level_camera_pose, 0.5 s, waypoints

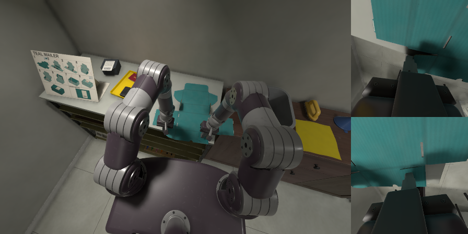R 169 800 350, -23 97 -4, 96 22 -17, 0. L -67 799 385, -11 99 -7, 98 10 -15, 0. Base. Head 9 59. Camera 1671, 0 86 52, 100 0 0
R542700338477597496596522483000 L483700346489599493598510485000 B500500500 E500500

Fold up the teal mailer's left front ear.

R542702338477597496596522483000 L490690345498600492599501485000
